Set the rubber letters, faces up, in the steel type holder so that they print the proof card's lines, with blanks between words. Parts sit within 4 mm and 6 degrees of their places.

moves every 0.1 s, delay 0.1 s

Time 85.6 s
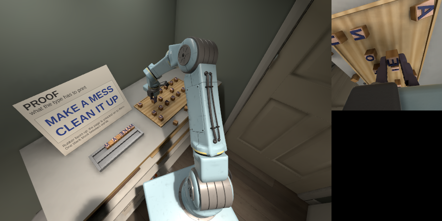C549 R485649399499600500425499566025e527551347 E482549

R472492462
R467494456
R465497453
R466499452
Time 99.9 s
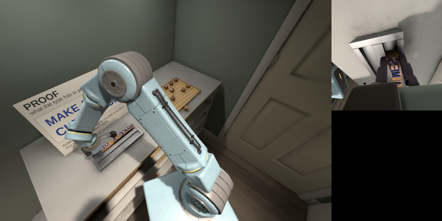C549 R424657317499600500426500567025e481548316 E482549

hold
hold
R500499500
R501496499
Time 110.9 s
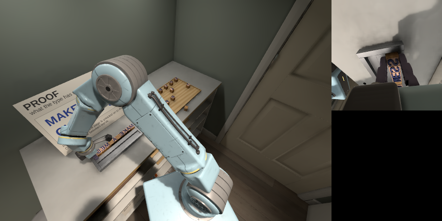C549 R420657312499600500425500567025e478549314 E482549

R500500500500500499509
R500500500500500500500
hold
hold
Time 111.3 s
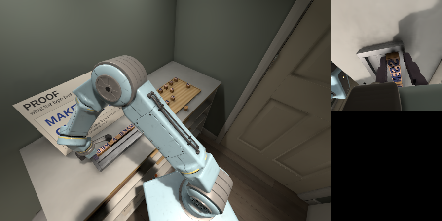C549 R420657312500600500425500567034e478549314 E482549

R501497500
R501494500
R501488500
R500484500
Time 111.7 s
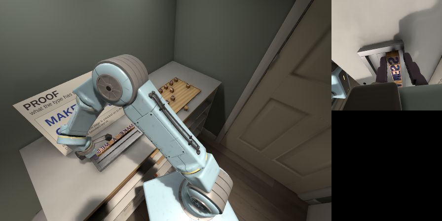C549 R421655312500600500425500567034e479547314 E482549

R502485503
R505488507
R512492518
R519495530
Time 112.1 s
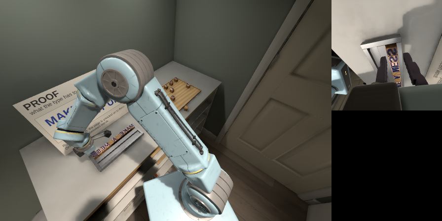C549 R422650314500600500425500567034e483545314 E482549

R526496542
R530497547
R533499550
R533500550
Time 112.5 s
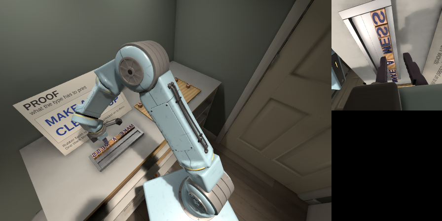C549 R432648330500600500425500567034e492543321 E482549

R533500550
R532500550
R532500550
R532501551
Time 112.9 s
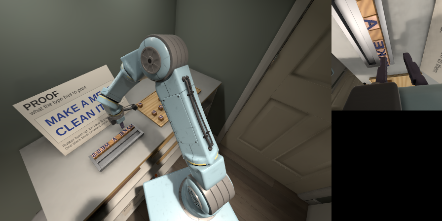C549 R449648355500600500425500567034e506543332 E482549

R533501551
R533500551500500500500
R533500551
R533501552
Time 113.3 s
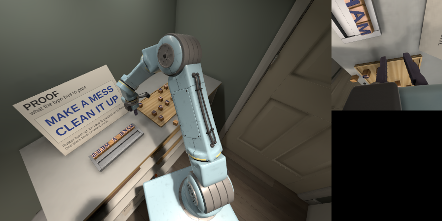C549 R463648378500600500425500566034e515547341 E482549

R533501551
R533500551
R533500551
R533500551
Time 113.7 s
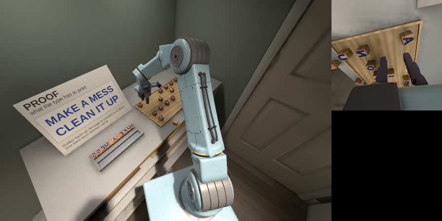C549 R478648400500600500425500566034e523554350 E482549

R533501552
R533502551
R533502551
R532502549
